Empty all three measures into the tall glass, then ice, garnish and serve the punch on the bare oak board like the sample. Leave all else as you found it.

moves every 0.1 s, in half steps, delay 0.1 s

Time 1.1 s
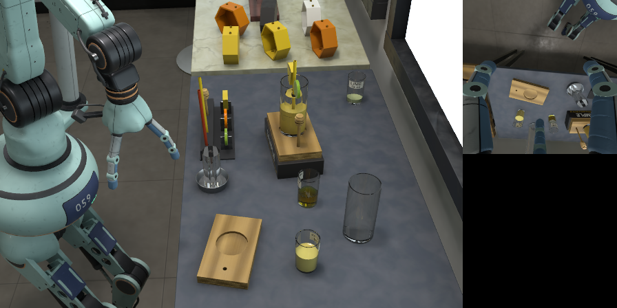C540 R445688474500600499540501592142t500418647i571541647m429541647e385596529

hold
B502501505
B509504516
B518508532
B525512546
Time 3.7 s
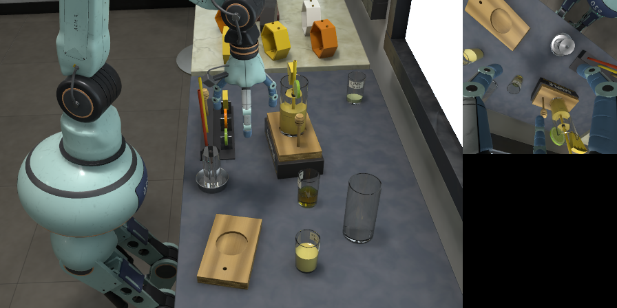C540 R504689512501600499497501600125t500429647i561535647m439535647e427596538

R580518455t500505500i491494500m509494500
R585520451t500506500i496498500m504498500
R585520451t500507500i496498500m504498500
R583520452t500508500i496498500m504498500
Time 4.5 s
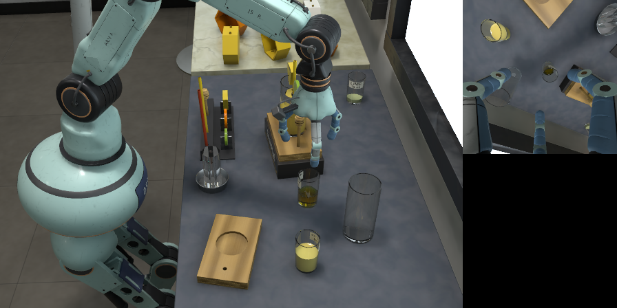C540 R539696492500600500497500600097t500441647i548528647m452528647e462612523

R582520454i504502500m496502500
R573518459t500501500
R562514465
R544510475
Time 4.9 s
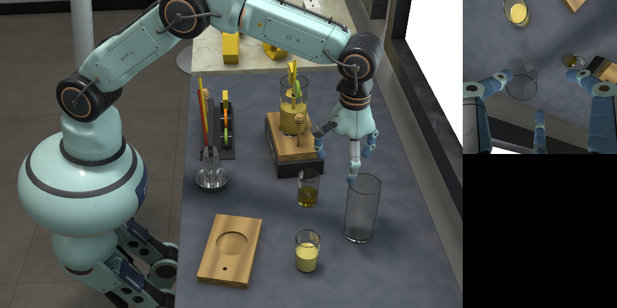C540 R557700482499600500497500600094t500444646i547527647m453527647e478629514

R529506484501500497500
R512502492
hold
hold
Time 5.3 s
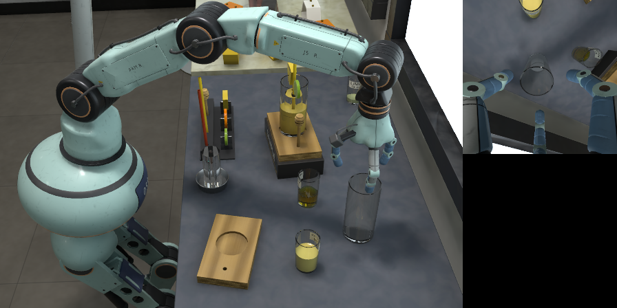C540 R564702478500600500497499600094t500445647i548527647m452527647e484639510

hold
R502506499
R504512499
R506522498
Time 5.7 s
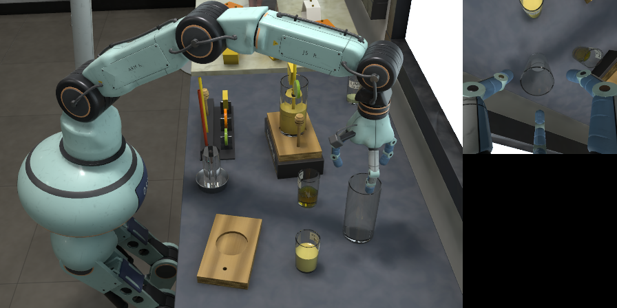C540 R564702478500600500498500600094t500445647i548527647m452527647e484639510

R506528500
R506536500
R504538499t500506500i495497500m505497500
R502534499t500512500i489494500m511494500
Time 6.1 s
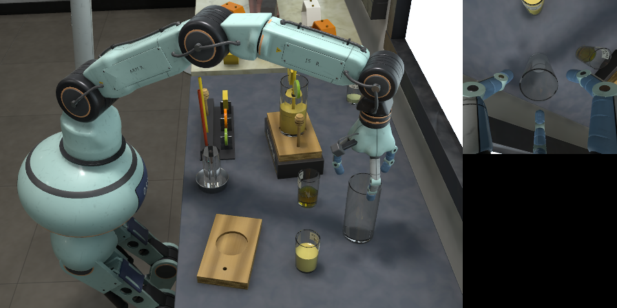C540 R565708477500600500497500600094t500445647i548527647m452527647e486641510

R500526500
R500518500t500511500i490494500m510494500
R500512500t500507499i490495499m510495499
R500506500t500504500i497498500m504498500
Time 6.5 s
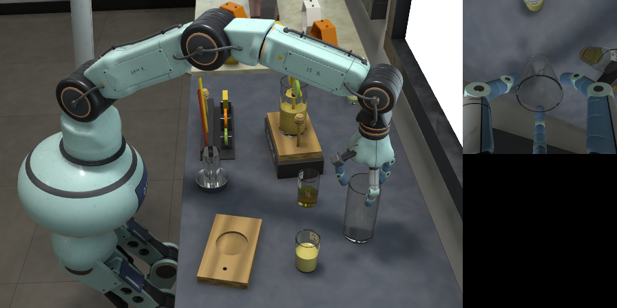C540 R566714477500600500497500600070t500457647i537522647m463522647e486642510

Rt500508498i490494498m510494498
Rt500517495i479488493m521488493
Rt500521494i474485490m526484490
Rt500518495i477486492m523486492
Rt500516496i479488493m520487493
Rt500515496i481489494m519488494
Rt500513497i482490495m517489495
Ri484490495m516490495
R502494499t500512497
R500486500i484491496m516490496
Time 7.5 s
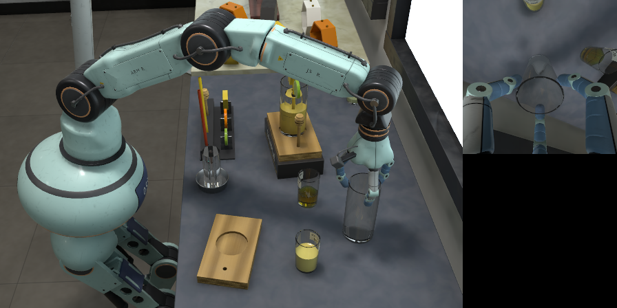C540 R565715477500600500497500600064t500460646i535520646m465520646e486642510

R494476500
R481468500t500513497
R464466499
R445472499
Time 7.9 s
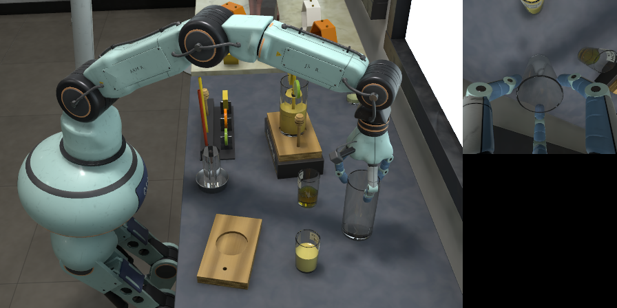C540 R564711477500600500497500600064t500460646i534520646m465520646e485639510

R429484500
R418492502
R415494503
R416494507
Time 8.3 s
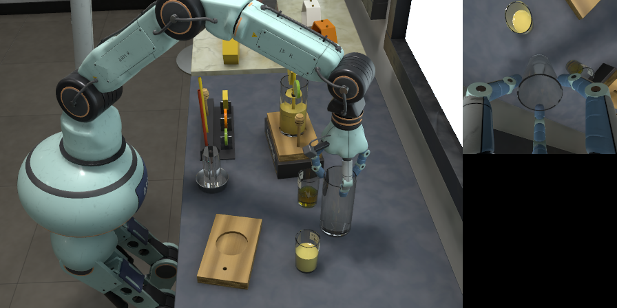C540 R549707477501600500497500600064t500460646i534520646m465520646e474625513

R420496518t500512498i485490496m516492496
R426496531
R433496545
R438496556
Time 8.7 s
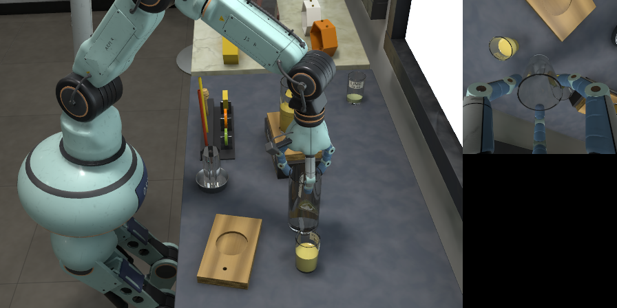C540 R531707481501600500497500600064t500460647i535520646m465520646e461613518

R440496560t500511497i486492496m514492496
R442498559m513493496
R452504552t500510497i487492496
R461512542t500510498
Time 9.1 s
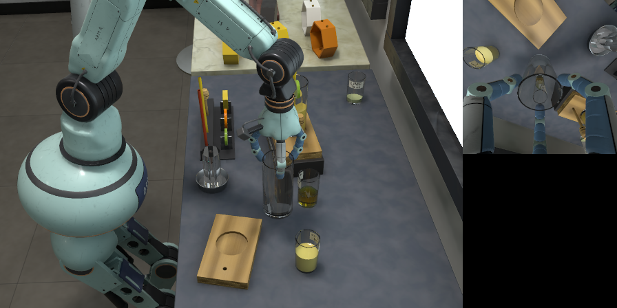C540 R518707493501600500497500600064t500460646i535520646m465520646e450604526

R475522527
R487526513t500512498i484491496m515492496
R495526504
R498520501t500513497m515491496
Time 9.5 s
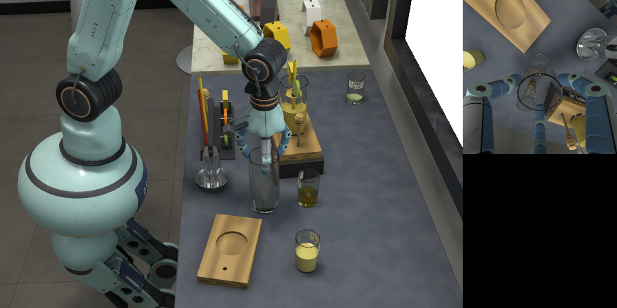C540 R512712500500600500497500600064t500460646i535520646m466520646e446603529

R500512500t500512497
R501510502t500509498i489493497m511494497
R501510502t500503499i496498499m504498499
R500510500t500499500i501501500m499501500
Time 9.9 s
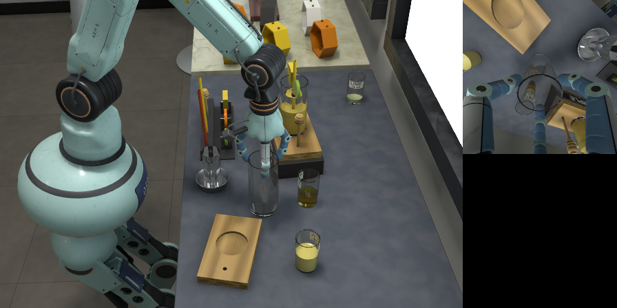C540 R512714500500600500497500600064t500460646i535520646m466520646e447603529

R500510500500500500500t500497500i503502500m497502500
Rt500495501i504503501m496503501
Rt500493500i506504500m494504500
Ri504503500m495503500
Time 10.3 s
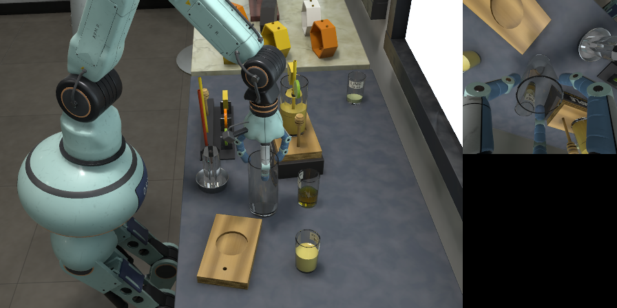C540 R512715500500600500497500600070t500457646i538521646m463522646e448603528

Rt500497500m497501500
hold
hold
R500490500
R500478500t500496500i504502500m496503500
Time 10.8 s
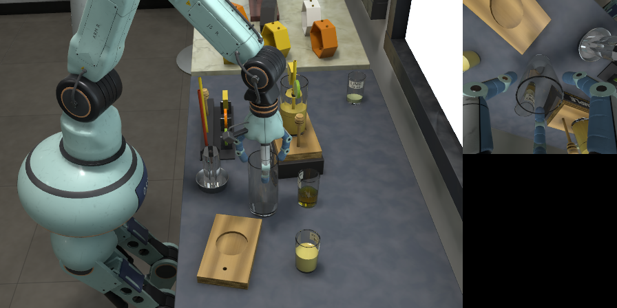C540 R512716500500600500497500600081t500451647i542524646m458524646e448603528

R502460499
R504446501t500501500i500499500m501500500
R518442503500498500500t500510499i488493499m512493499
R533450506500496500500t500505500i496498500m504497500
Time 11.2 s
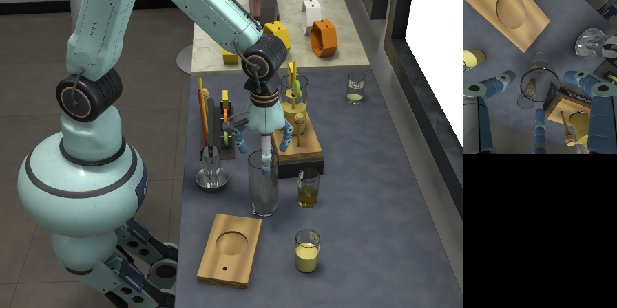C540 R512708500500600500497500600087t500449647i544526646m456526647e444602530

R553474508501494502500t500504500i495498500m504497500
R568500509500492500500t500500501i502501501m498501501
R573530510500490500500
R571552510500490500500
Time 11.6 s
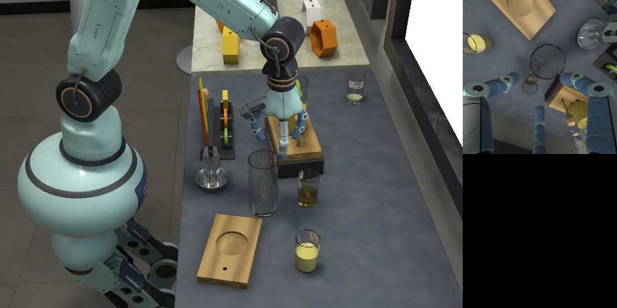C540 R523701502500600500493500600072t500455647i538522646m462522647e450604529

R562560509500490500500
R549558507499492498500
R532544506499494498500
R520528504501496497500
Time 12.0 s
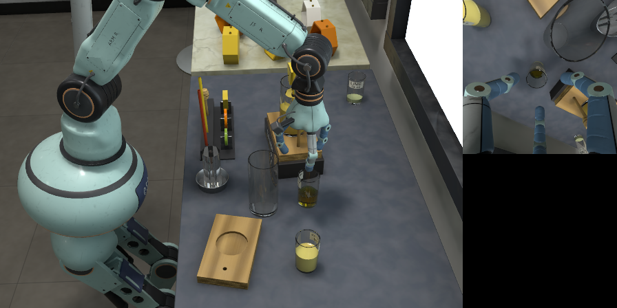C540 R536713504499600500486500599074t500455647i539523647m461523647e463612526

R509512501
hold
hold
R500500500
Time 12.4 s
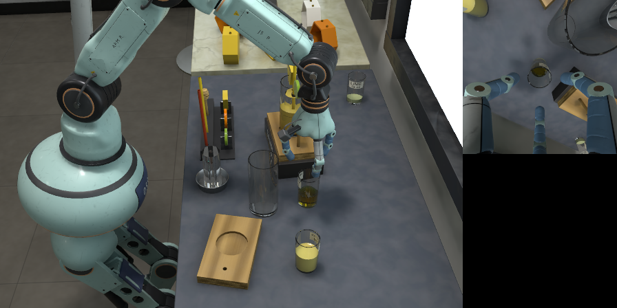C540 R539716504500600500484500599074t500455647i539523647m461523647e466615526

hold
R500504500
R500510500
R499520498
R499530498
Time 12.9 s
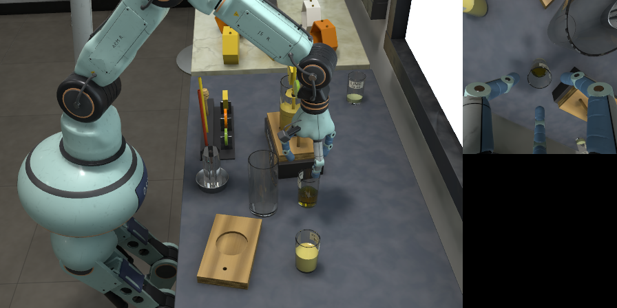C540 R539717504500600500484500599074t500455647i539523647m461523647e467615526

R499538498
R500544500
R500544500t500513500i490494500m511494500
R498534501i489494500
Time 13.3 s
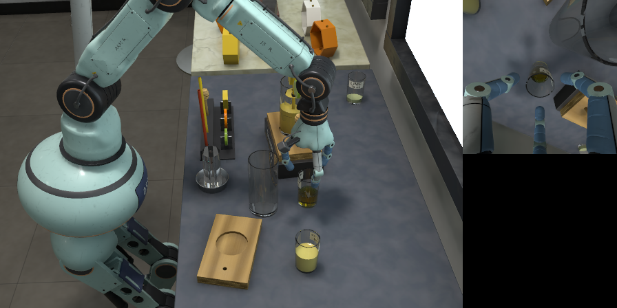C540 R539726504500600500484500599074t500455647i539523647m461523647e470618525

R498524501t500513499i489494499m511494499
R500516500i495497499
R500508500t500502499m502499499
R500504500t500507498i493496498m508495498
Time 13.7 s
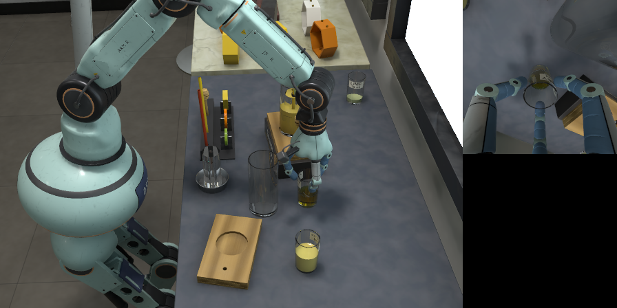C540 R539731504500600500484500599049t500469647i529517646m472517647e472620524

Rt500513496i485491495m515490494
Rt500518493i478488490m522486490
Rt500516494i480489492m520487491
Rt500515495i482490493m518488493
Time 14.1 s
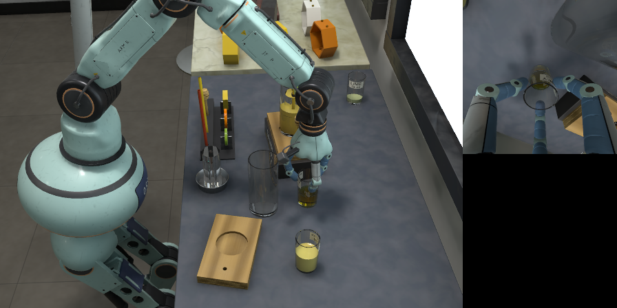C540 R539732504500600500484500599045t500471646i527516646m473516646e472620524

Rt500513495i484490493m517489493
R500498500t500513496i485491494m516489494
R500492500t500512496
R499480498498500501500
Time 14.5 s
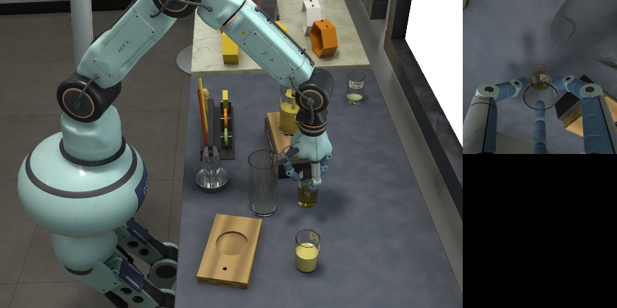C540 R539732504500600500484500599045t500471646i527515646m473516646e472620524

R498466494496500499500i486492495m516490494
R498452486493500498500
R493440473487500498500t500512496m515491494
R489432461482500497500i487492495
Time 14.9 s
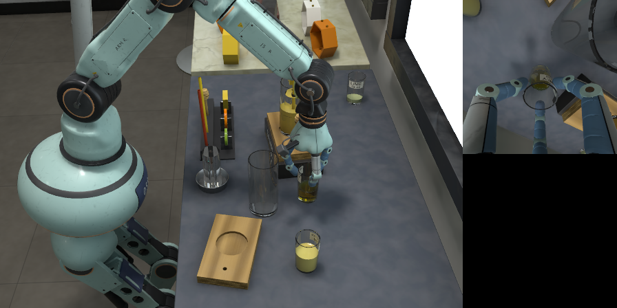C540 R539725502501600497484503599045t500471646i527515646m473516646e469617525

R486432450476500497500t500511496m514490494
R479436448472500497500i487493495
R470442453471498495500
R457452464471498495500
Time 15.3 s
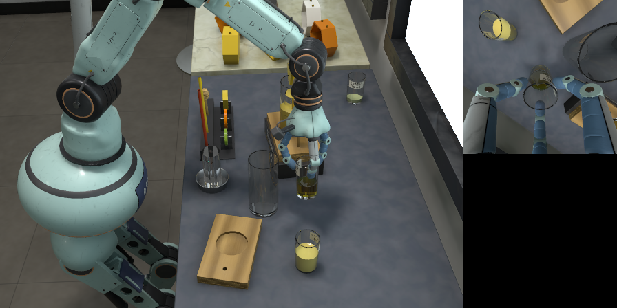C540 R535710492503598480484520597045t500471646i527515646m473516646e460610527

R443468479472500497500
R432482493472500497500
R431492502476500497500
R442496504480500498500
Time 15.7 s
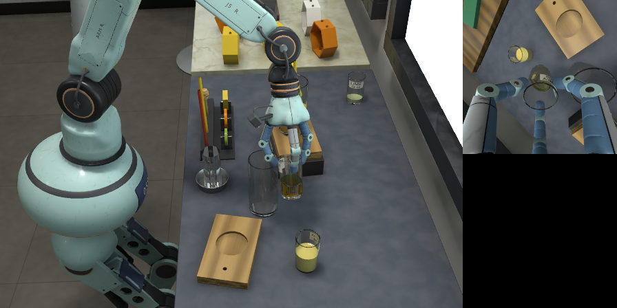C540 R524703486507591460485541590045t500471646i527516646m473516646e448603532

R461500502487502500500
R479500501494502500500
hold
hold
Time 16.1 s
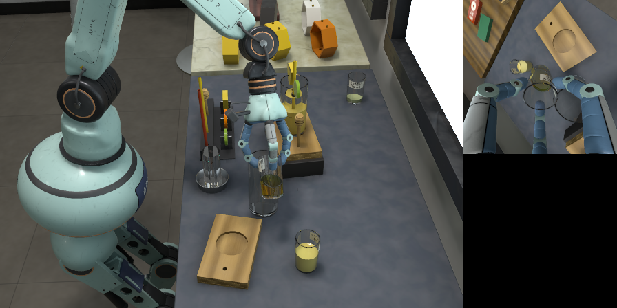C540 R514703486508587451486550586045t500471646i527516646m473516646e441600535

R501500502
hold
R499500503498500501500
R499500503494500500500
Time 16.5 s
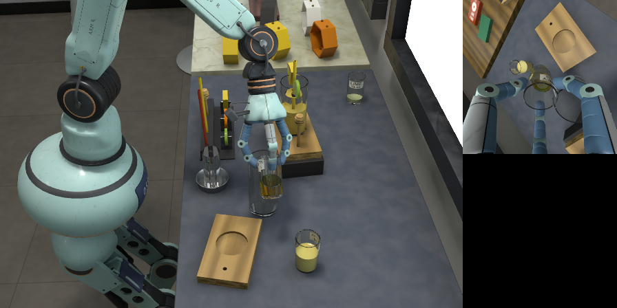C540 R514703486508587451486550586045t500471646i527516646m473516646e441600535

R498502507485500499500
R497504511478500497500
R496504514472500497500
R497504516467500496500
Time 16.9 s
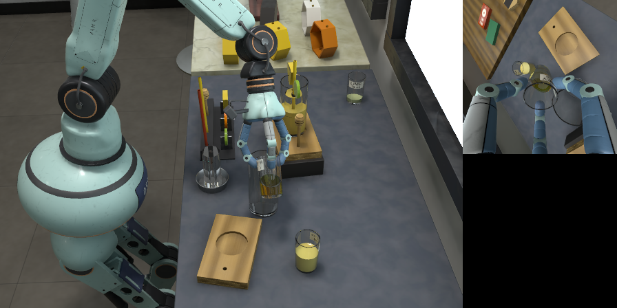C540 R514703487509581442487558580045t500471646i527516646m473516646e441600536

R497506516465500495500
R497506516464500493500
R497504516464500493500
R498502513465500495500
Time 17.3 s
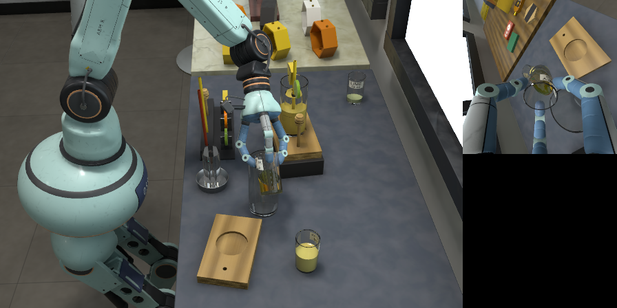C540 R513704490512563424490577563045t500471646i527516646m473516646e446602539

R497502511469500495500
R499504509472500497500
R498504507473500496500
R498502507475498495500i487491495
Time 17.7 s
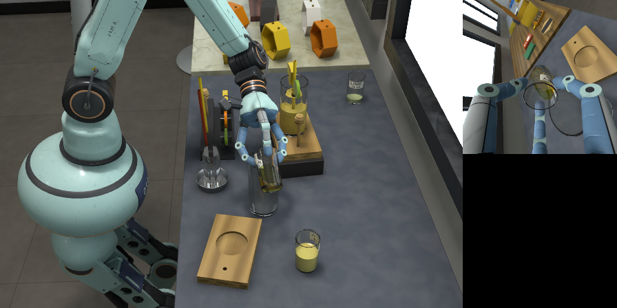C540 R513704492514543411493590543045t500471646i527516646m473516646e455607542

R498500507476498497500
R497500505476500497500
R498500507475500495500
R498500507475500495500
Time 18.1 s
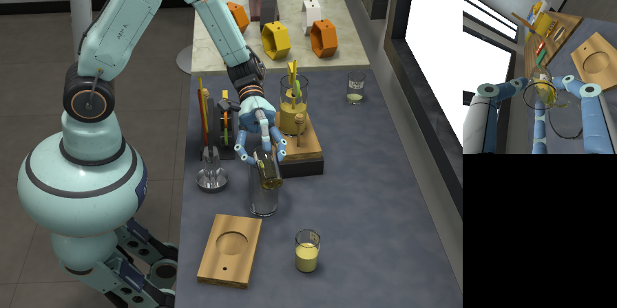C540 R513703493516526405495597525045t500471646i527515646m473516646e463612545

R499498504475500495500
R499498504475500495500
R498498507475500495500
R498498507476500497500
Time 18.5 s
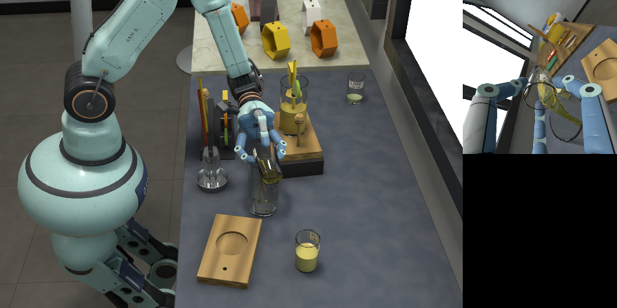C540 R513703495517507402499600507045t500470646i527515646m473516646e471618548

R499498504476502497500
R499498504478500497500
R499498504480500496500
R499498503480500496500
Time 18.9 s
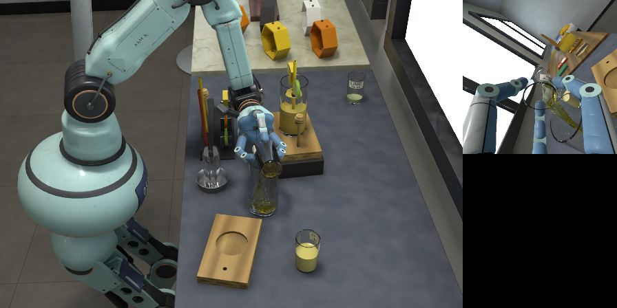C540 R513702496516490402502600490045t500470646i527515646m473516646e479626551

R499498503482500497500
R499498504485500499500
R499500503487500498500
R498500501491500499500
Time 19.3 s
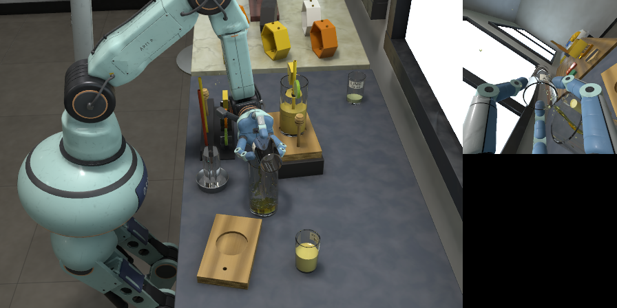C540 R512701497516477404504597477045t500470646i527515646m473516646e484632551

R500498500496500499500
R500500500
hold
hold
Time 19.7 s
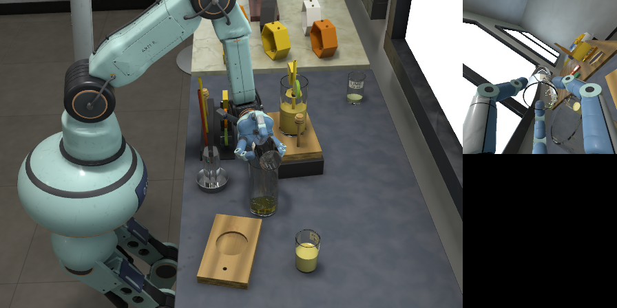C540 R512701497516473405505596473045t500470646i527515646m473516646e485634551

hold
Rt500512496i486493495m514489495
hold
hold
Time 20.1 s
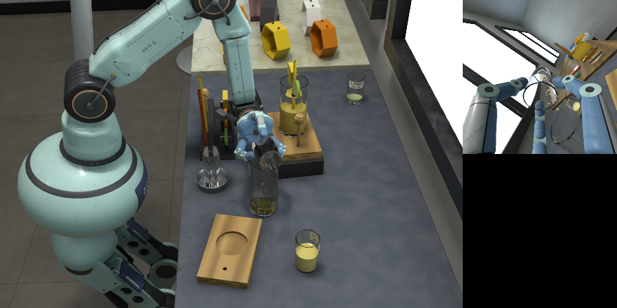C540 R512701497516473405505596473045t500470646i527515646m473516646e485634551

hold
hold
hold
Ri488492495m514490494
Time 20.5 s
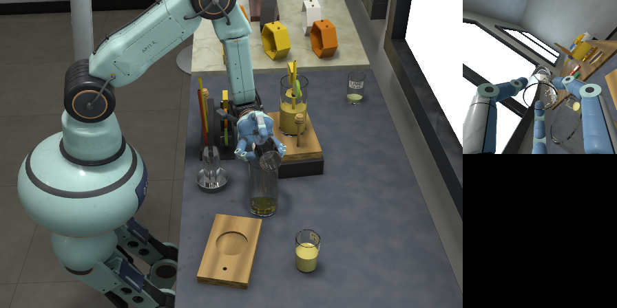C540 R512701497516473405505596473045t500471646i526516646m472515646e485634551

hold
hold
R500500500503500501500
R499500498509500501500
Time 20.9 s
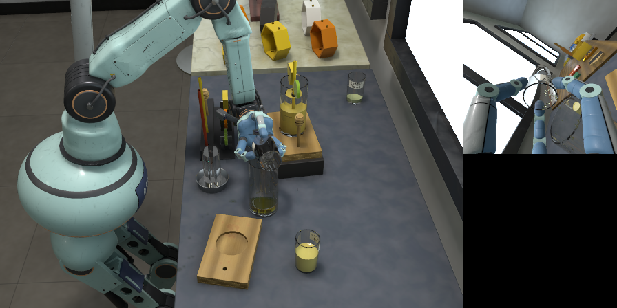C540 R512701497516473405505596473045t500470646i526516646m472515646e485634551

R501500496518500503500
R500500494524500503500
R500502494529500505500
R502502493533502506500
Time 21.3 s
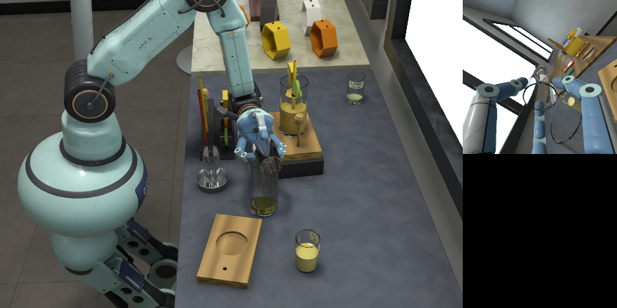C540 R512701496516485403503599485045t500470646i526516646m472515646e481628551

R501502491535502505500
R501502491535500505500
R501502491535500505500
R501500491535500505500
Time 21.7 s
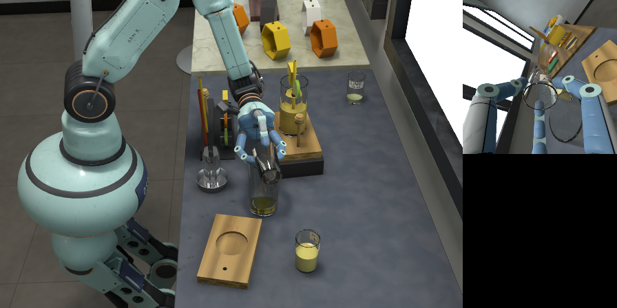C540 R513703494516511402498599511045t500470646i526516646m472515646e470617548

R501498491535500505500
R504498492535500505500
R509494495535500505500i488491495m515491494
R515488499535500505500
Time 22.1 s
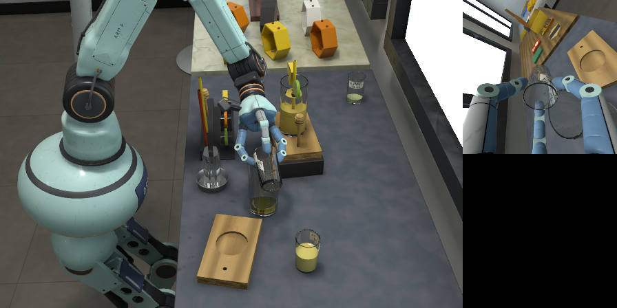C540 R513704493515537408494593536045t500470646i526516646m472515646e458608543

R525484506535500505500
R538482513535500505500
R546484519535500505500
R552488523535500505500
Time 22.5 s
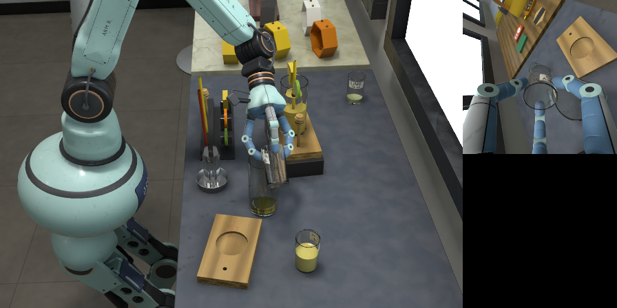C540 R518701494513561421490580560045t500470646i527515646m473516646e449603540

R553494520535500505500
R551504519535500505500
R543518515537500505500
R533530512538500507500
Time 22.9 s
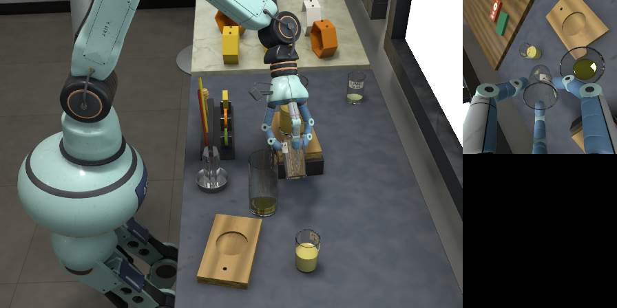C540 R529701499510580441487560579045t500470646i527515646m473516646e451604538

R526540508537500505500
R518550505535500505500
R513556502535500505500m514490495
R513558502537500505500
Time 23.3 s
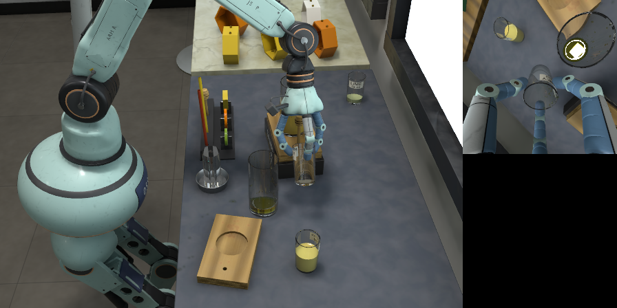C540 R535710502505593465485536592045t500470646i527515646m473516646e459608534

R513556502535500505500
R513554502533500504500
R509548503526500502500
R505542503518500503500
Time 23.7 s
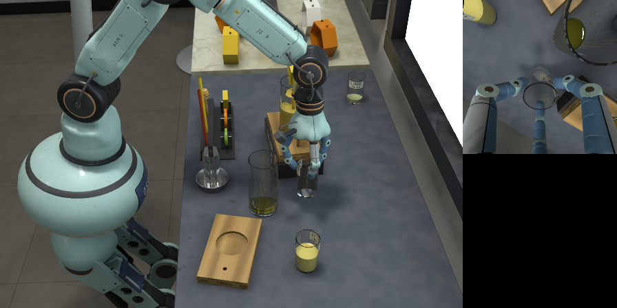C540 R538723503501600491484509598045t500470646i527515646m473516646e467615528

R503534501511500501500i488493496m513490495
R502526499
R500518500
R498510501500500500500t500509497i491495497m510492496
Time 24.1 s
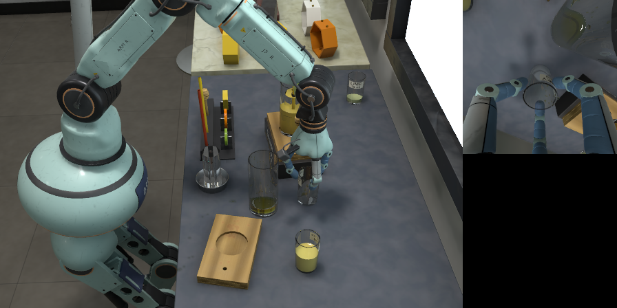C540 R539730504500600500484500599045t500470646i527515646m473516646e472619524

R498504501t500503499i497498499m504497499
Rt500499500i501500500m499501500
Rt500497500i503501500m497502500
Rt500495500i504502500m496502500
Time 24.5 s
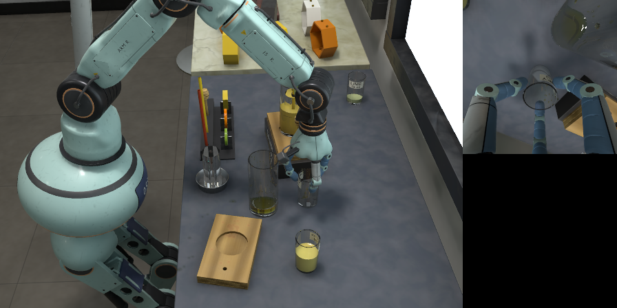C540 R539732504501600500484500599047t500469646i527516646m472516646e472620524

R500502500t500493500i506503500m495503500
Ri504502500m497502500
Rt500497500
hold
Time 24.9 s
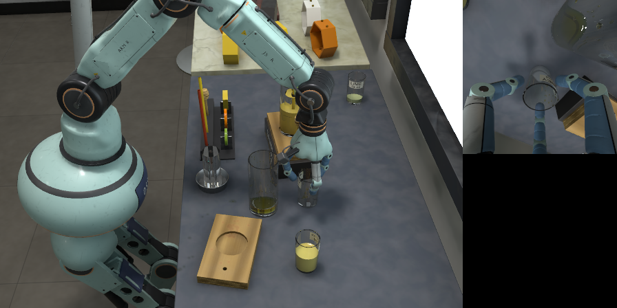C540 R539732504500600500484500599059t500463646i533518646m467519646e472620524

hold
R500490500
R500476500t500494500i505503501m495503500
R503458495
